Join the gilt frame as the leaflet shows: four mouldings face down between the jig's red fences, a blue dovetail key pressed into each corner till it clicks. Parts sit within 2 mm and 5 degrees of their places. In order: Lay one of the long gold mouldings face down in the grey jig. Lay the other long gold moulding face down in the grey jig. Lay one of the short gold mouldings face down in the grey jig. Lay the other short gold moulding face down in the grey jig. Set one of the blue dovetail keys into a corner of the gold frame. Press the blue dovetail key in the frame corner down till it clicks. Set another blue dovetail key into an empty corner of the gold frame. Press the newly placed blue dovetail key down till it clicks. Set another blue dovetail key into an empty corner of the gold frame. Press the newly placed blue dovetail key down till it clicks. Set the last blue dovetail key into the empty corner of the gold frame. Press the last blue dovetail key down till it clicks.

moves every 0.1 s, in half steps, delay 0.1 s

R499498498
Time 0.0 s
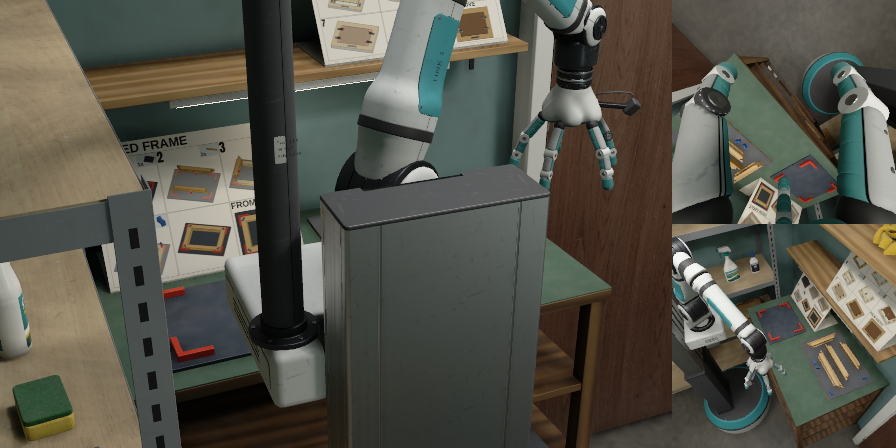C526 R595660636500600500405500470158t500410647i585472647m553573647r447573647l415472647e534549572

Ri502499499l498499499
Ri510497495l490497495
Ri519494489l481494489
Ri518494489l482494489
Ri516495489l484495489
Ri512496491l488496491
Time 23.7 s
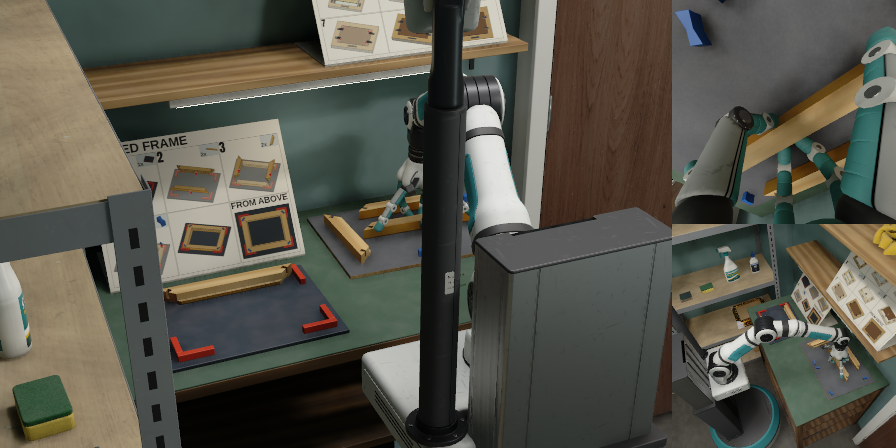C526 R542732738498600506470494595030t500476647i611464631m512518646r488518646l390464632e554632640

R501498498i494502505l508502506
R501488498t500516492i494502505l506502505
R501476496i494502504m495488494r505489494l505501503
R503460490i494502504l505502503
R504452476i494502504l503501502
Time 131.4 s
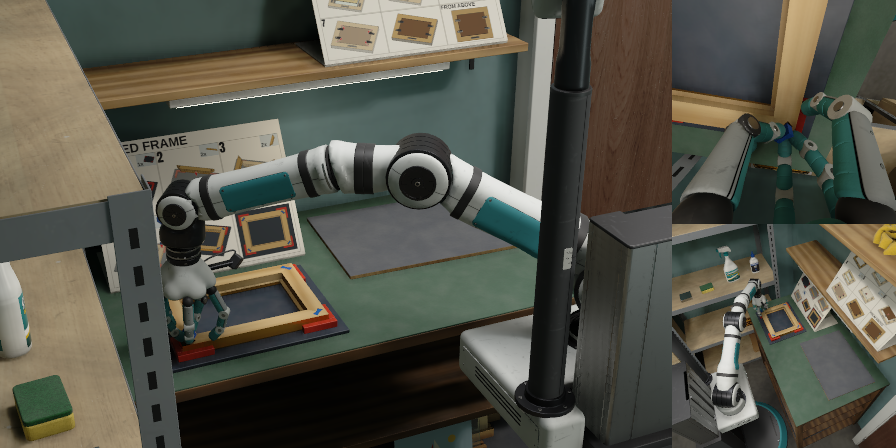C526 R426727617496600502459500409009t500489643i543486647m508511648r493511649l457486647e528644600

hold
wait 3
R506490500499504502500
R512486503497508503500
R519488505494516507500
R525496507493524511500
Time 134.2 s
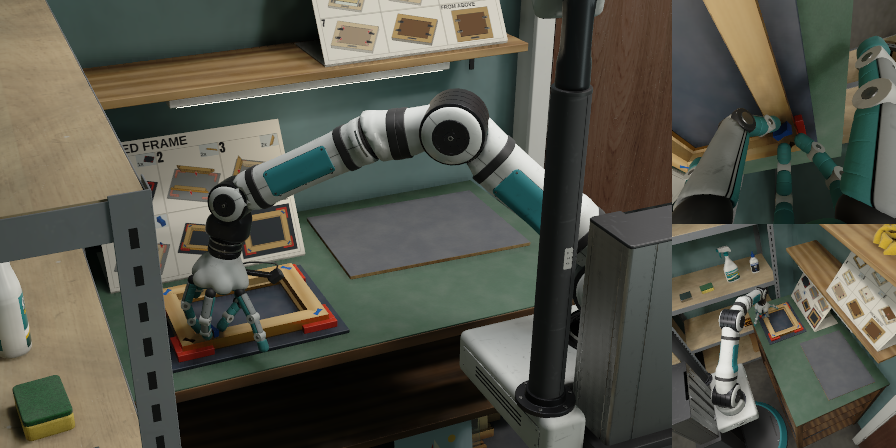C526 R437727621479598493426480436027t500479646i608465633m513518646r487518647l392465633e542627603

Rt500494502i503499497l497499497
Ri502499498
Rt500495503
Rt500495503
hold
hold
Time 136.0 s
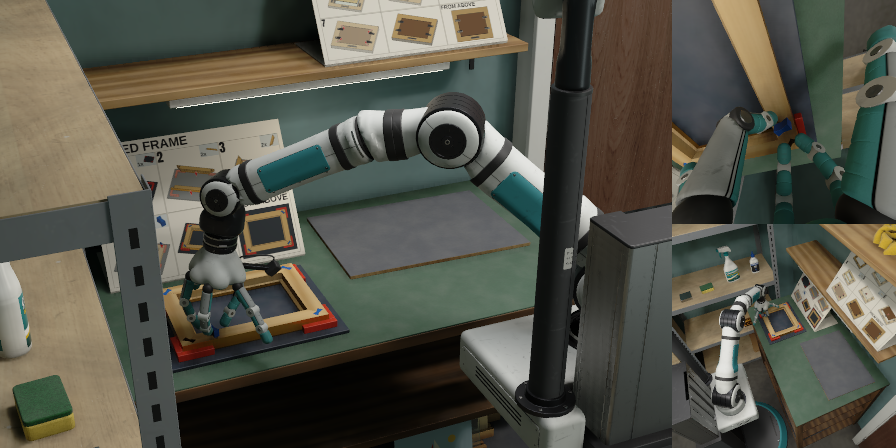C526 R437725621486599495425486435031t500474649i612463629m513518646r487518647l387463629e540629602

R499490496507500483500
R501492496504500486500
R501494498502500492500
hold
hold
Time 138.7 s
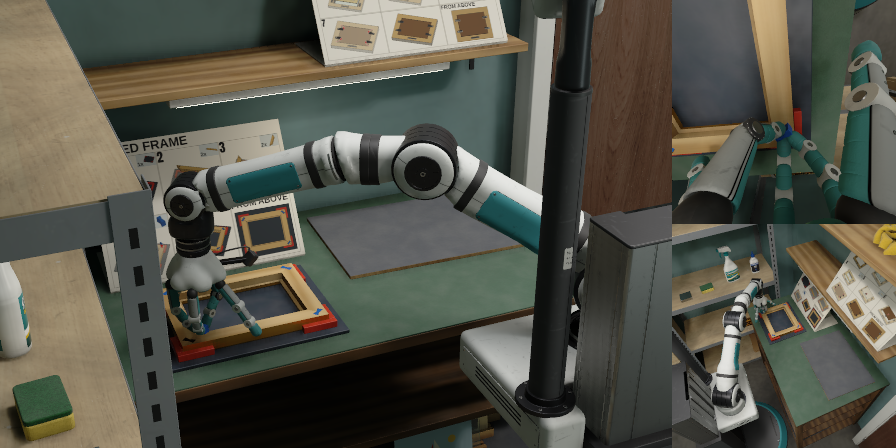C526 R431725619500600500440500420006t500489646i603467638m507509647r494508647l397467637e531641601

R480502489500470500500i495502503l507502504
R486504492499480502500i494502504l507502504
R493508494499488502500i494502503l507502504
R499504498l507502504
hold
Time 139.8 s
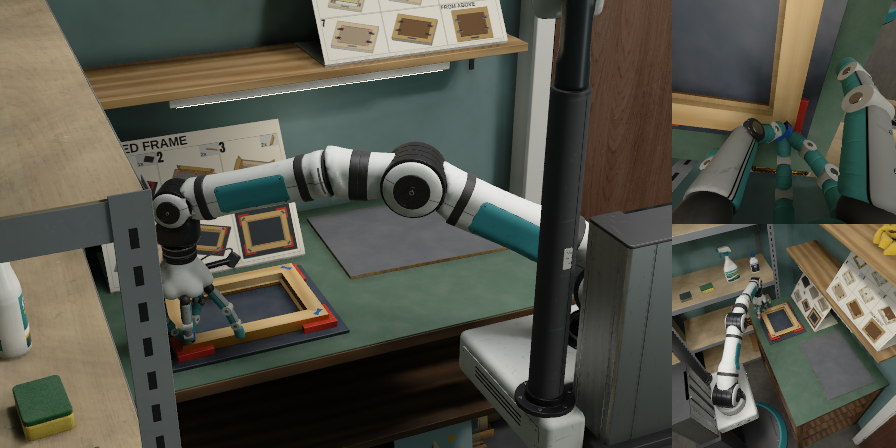C526 R426727617500600500458500409006t500489647i590471644m507509647r494508647l410471645e526648600

hold
R504498499511494505500
R504498499520490511500t500509495i499500501r504491495
R505498495520492511500
R505500497512498507500
R503502497508500502500
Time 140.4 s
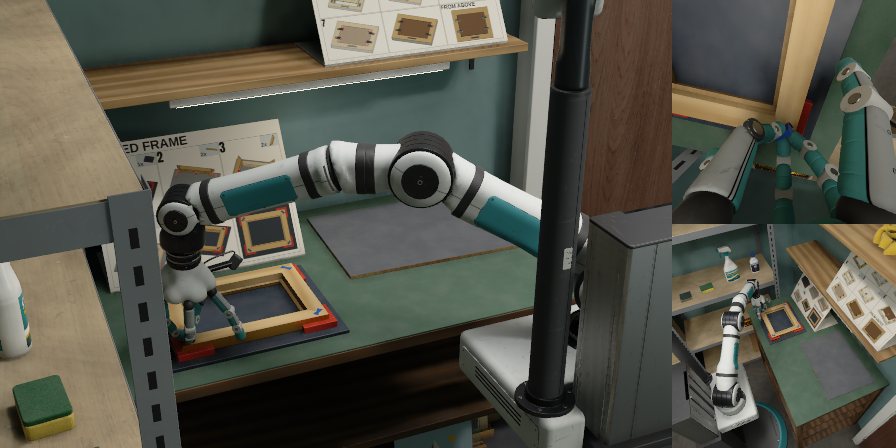C526 R426727617494599510462507408006t500489647i590471645m507509647r494508647l410471645e529642597

R503500495
R503500495500500500500
R505498497496500499500
R504498501485500494500
R501498504477500492500
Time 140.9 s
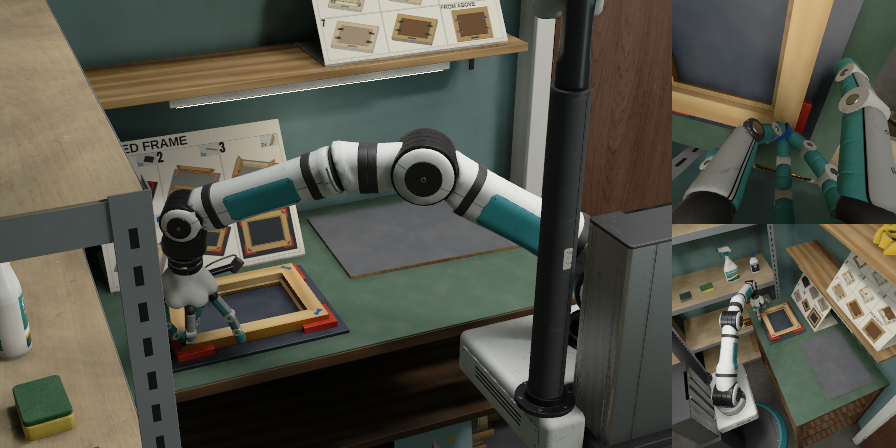C526 R427728616493599512462509408006t500489647i589471645m507509646r493508647l410471645e530641597

R498500506485500494500
R501500504
R502498501498500499500
R501498502
R502500501
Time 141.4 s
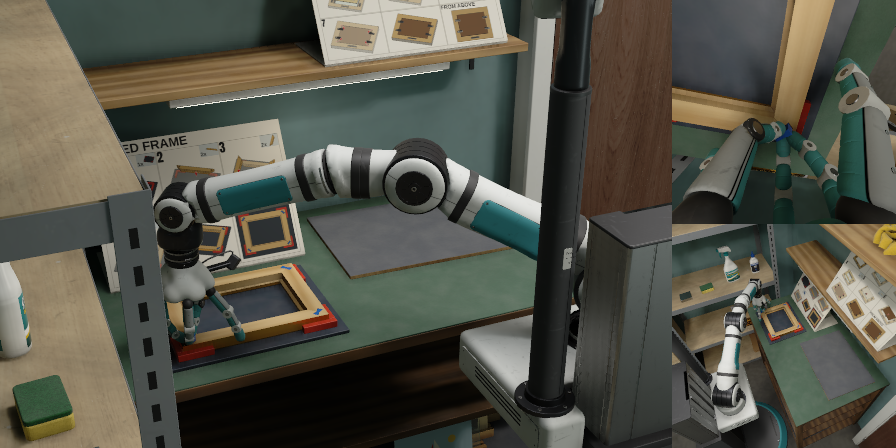C526 R426728617498600501462500407006t500489647i589471645m506509646r493508647l410471645e527647600

hold
hold
hold
R504500499t500504497m498497498r502496497
R504502499t500499500m499500500r500499500
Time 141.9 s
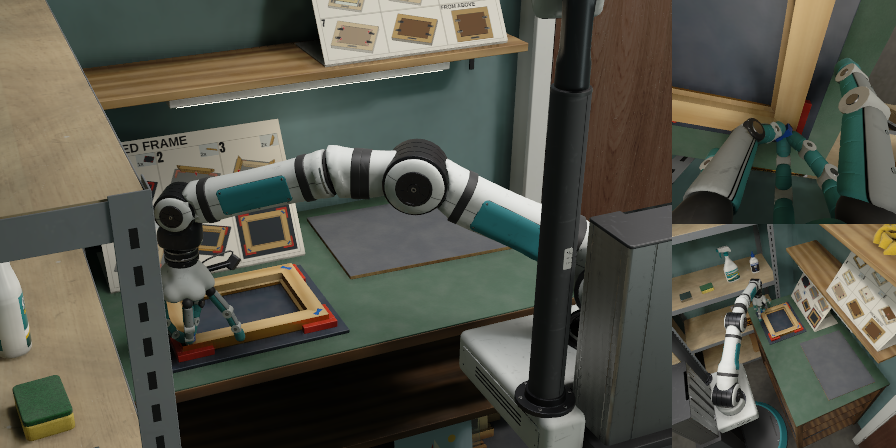C526 R426728617498600501462500407006t500489647i589471645m507509646r494508647l410471645e527647600

Rm500501500r500501500
Rm501501500r499501500
Rt500499500m501501500r499501500
Rm501501500r499501500
R502500499t500495500i502500499m503504500r496505500l498500499
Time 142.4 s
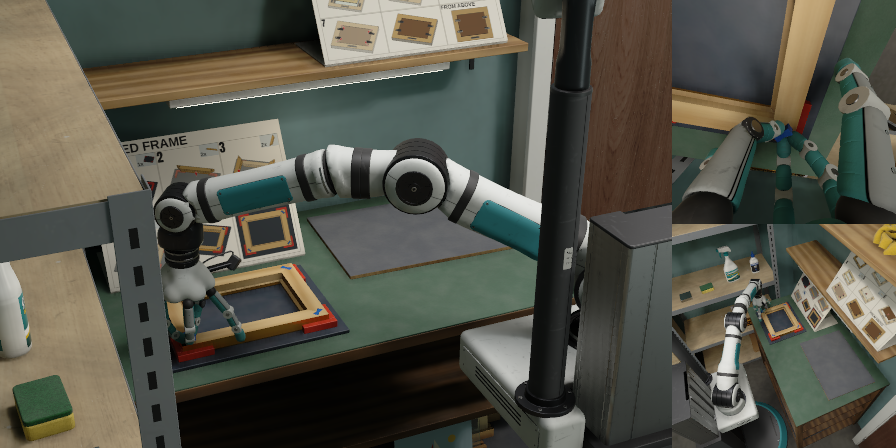C526 R426728617498600501462500407008t500488647i589471645m507510647r493509647l410471645e527647600

R502498499t500491500i512496493m506508500r493509500l488496493
R502490499t500490500i515495491m506508500r493510500l487496492
R502482499t500491500i515495490r496506500l487496492
R501474496t500498500i512496491m501501500r500501500l488496491
R500476492498500501500t500502500i509497492m499499500l490496492
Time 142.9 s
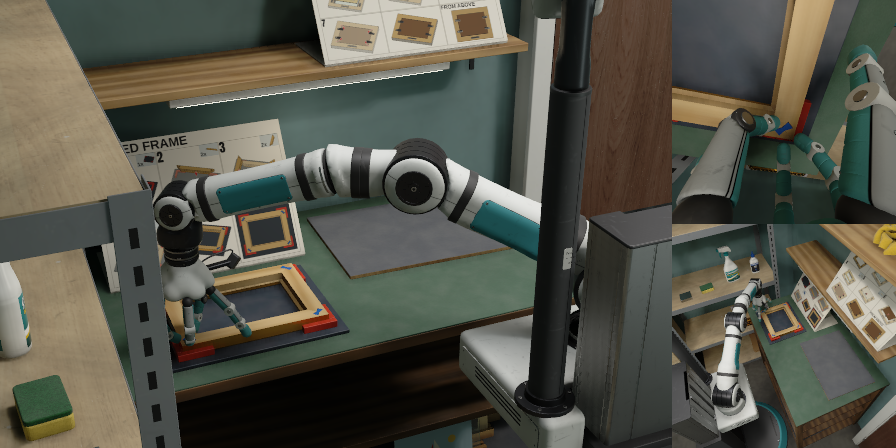C526 R426727617498600501462500407028t500477646i602467638m513518646r487518646l399467638e527646600

R498486485491500502500i507498494l492497493
R495500480487500501500r501499500
R496510484489500501500t500501500
R499512489494500500500
R502512494
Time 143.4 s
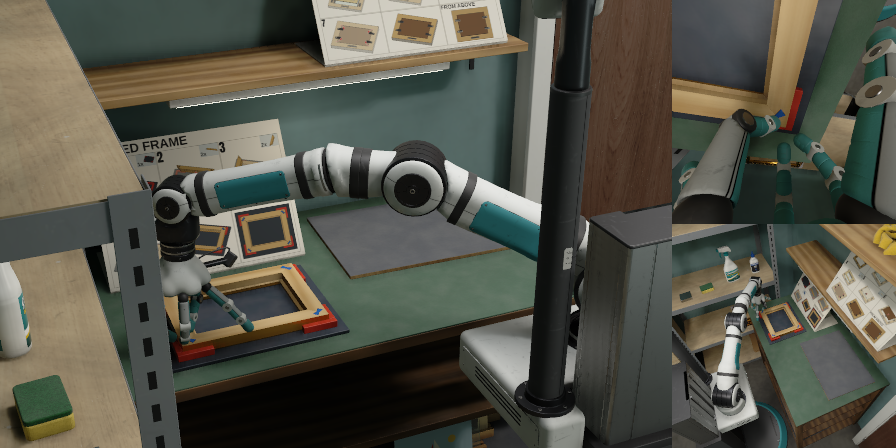C526 R425725614497600494462493408025t500479646i612464629m512517646r488516646l388463630e527648600

R503514497
R502514499
R502512499
R502516499
R502520499
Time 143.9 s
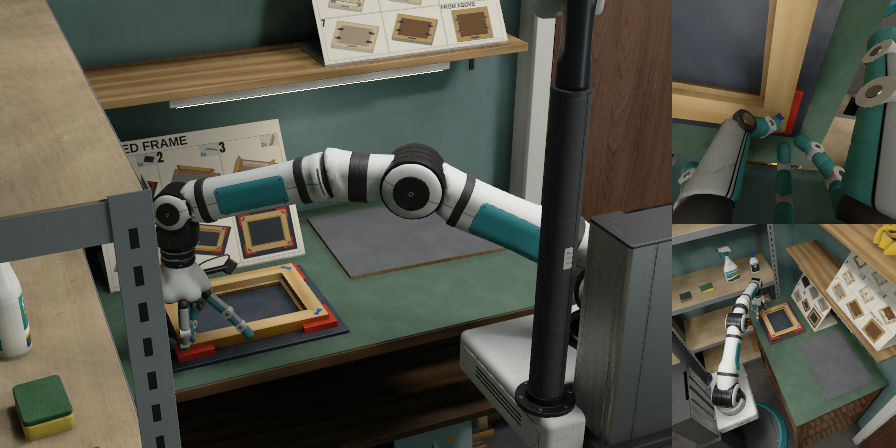C526 R425728613497600493462492408024t500481645i612464629m512517646r488516646l388463629e526649601

R501520496t500497502
Rt500496503
R502508494t500495504
R502498494t500495504
R501482496t500494504
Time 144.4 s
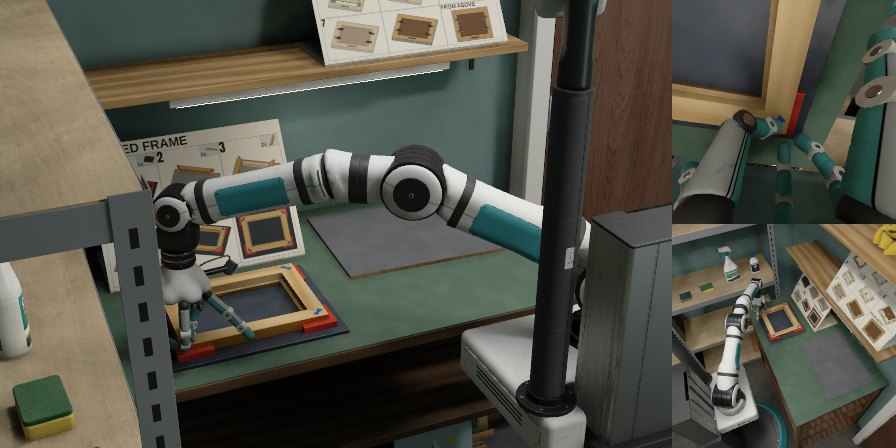C526 R425729614497600494462493408023t500483645i612464629m512517646r488516646l387463629e526650600

R502468499
R504458499t500499500
R504462499t500502498
R504478499t500503498
hold
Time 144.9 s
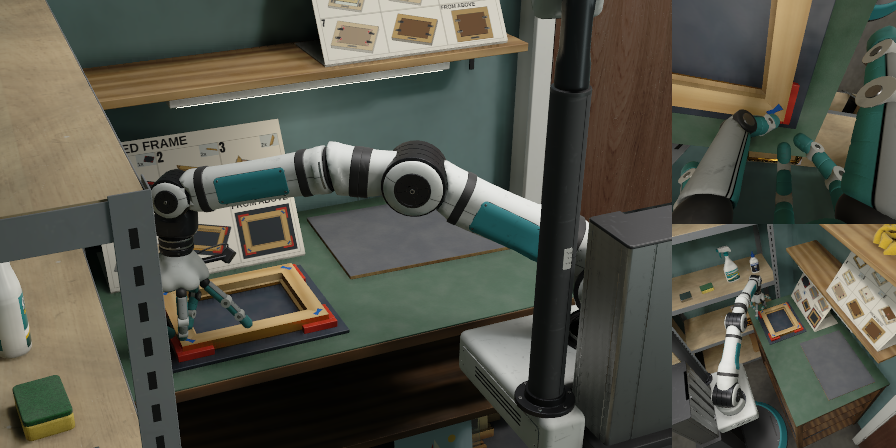C526 R424721613497600493462492408026t500478648i612464629m512517646r488516646l387463629e527648600

hold
hold
R504488499t500496500m502503500r498503500
R508478502t500493500m504506500r496506500
R523472508t500490500m506508500r494509500
R540470515502500501500t500489500m507509500r493510500
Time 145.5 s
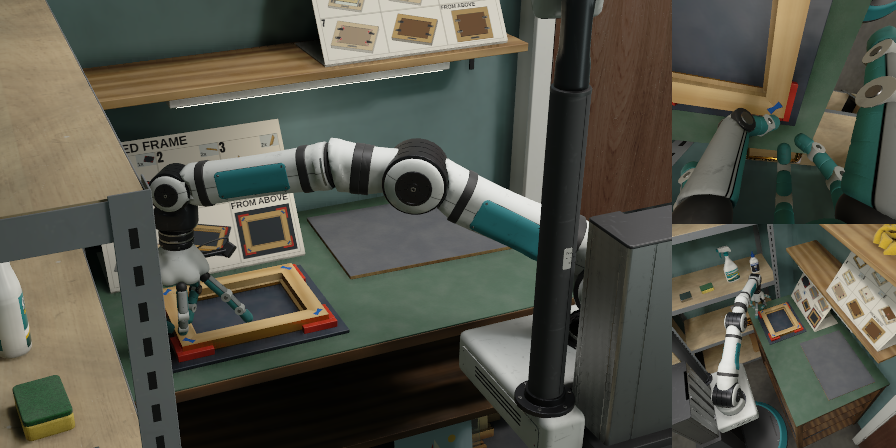C526 R425719613497600493462492408030t500477647i612464629m513519646r487518646l387463629e527646600

R556468523504500499500t500489500m507510501r493510500
R569468529t500492500
R580468534505500497500
R584466535505500497500
R580468534505500497500
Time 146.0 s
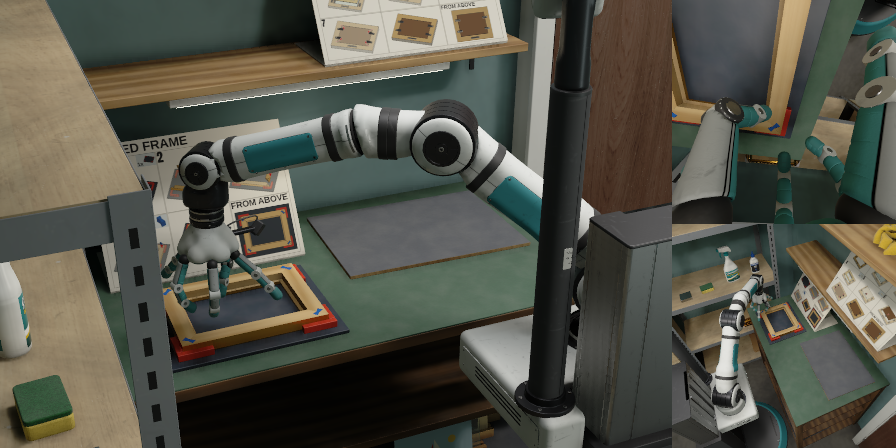C526 R440711620498600496462495408059t500463647i612464629m522530647r478530646l387463629e540629601

R575470530505500497500
R564474525
R553478520503500497500
R537486516
R524490511502500499500
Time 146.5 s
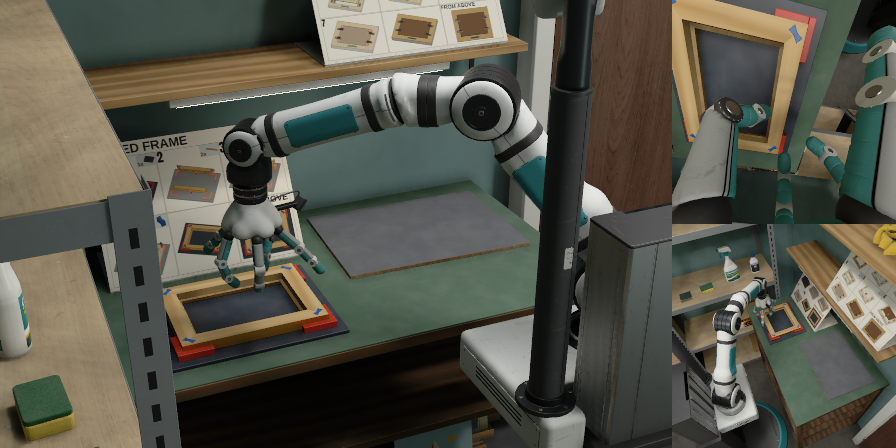C526 R458704628499600499462499408060t500462647i612464629m522531647r478531646l387463629e554617602

R514494504
hold
R502498499
hold
hold
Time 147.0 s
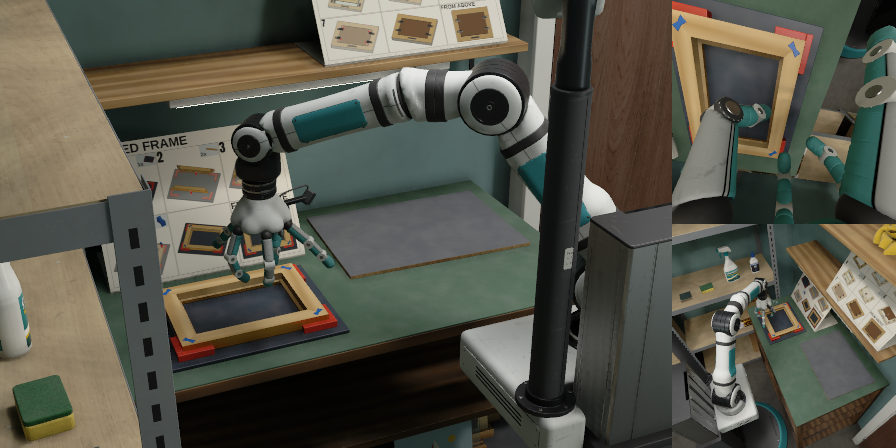C526 R461703630500600500462500408060t500462647i612464629m522531647r478531646l387463629e556615601

hold
hold
hold
hold
hold
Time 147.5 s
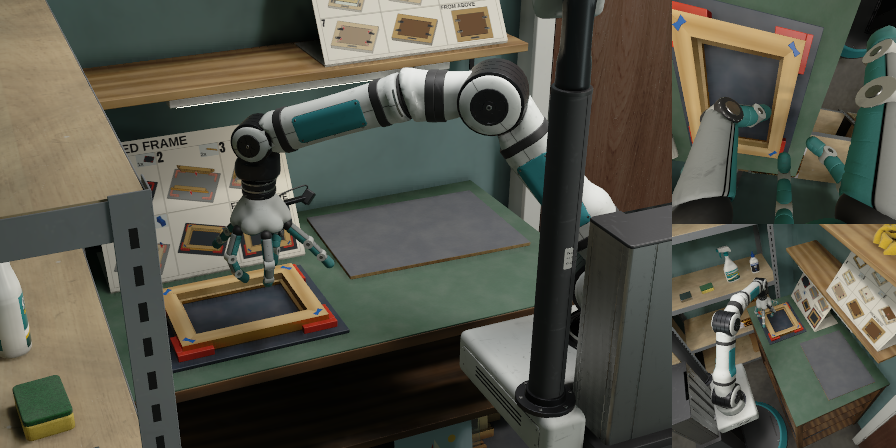C526 R461703630500600500462500408060t500462647i612464629m522531647r478531646l387463629e556615601

hold
hold
hold
hold
hold
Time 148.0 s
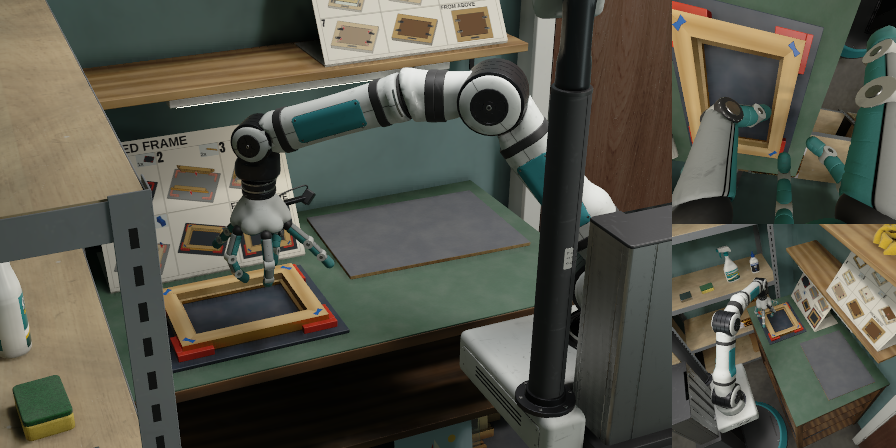C526 R461703630500600500462500408060t500462647i612464629m522531647r478531646l387463629e556615601

done
